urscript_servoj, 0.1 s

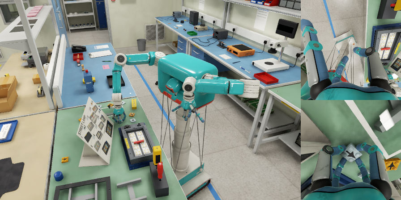R joints 93 42 -126 90 -77 41 75, 466 -238 15, 0 -1 -100, -95 30 0, 37, tips 0 -25 123, 27 0 123, 0 26 124, -25 0 123. L joints 109 98 -92 134 -66 86 74, 301 338 311, -1 0 -100, 94 34 -1, 22, tips 0 18 123, 95 0 110, 0 -18 124, -96 0 108. Torso joints 529. Base. Camera 1051 1063 1071, -48 -70 -53, -82 58 -3
servoj([1.6163, 0.7325, -2.1911, 1.5764, -1.3424, 0.7073, 1.3028]) # right
rq_move(179) # right
set_thumb([0.000, -0.025, 0.123]) # right
set_index([0.027, 0.000, 0.123]) # right
set_middle([0.000, 0.026, 0.124]) # right
set_ring([-0.025, 0.000, 0.123]) # right
servoj([1.9078, 1.7173, -1.6120, 2.3405, -1.1496, 1.5004, 1.3002]) # left
rq_move(210) # left
set_thumb([0.000, 0.018, 0.123]) # left
set_index([0.095, 0.000, 0.110]) # left
set_middle([0.000, -0.018, 0.124]) # left
set_ring([-0.096, 0.000, 0.108]) # left
set_torso([0.529])
set_base([0.000, 0.000, 0.0000])

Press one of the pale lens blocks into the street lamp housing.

rq_move(209) # right
set_thumb([0.000, -0.026, 0.123]) # right
set_index([0.022, 0.000, 0.123]) # right
set_middle([0.000, 0.026, 0.123]) # right
set_ring([-0.026, 0.000, 0.123]) # right
set_thumb([0.000, 0.017, 0.123]) # left
set_index([0.097, 0.000, 0.108]) # left
set_ring([-0.096, 0.000, 0.109]) # left
set_base([0.000, 0.000, 0.0001])
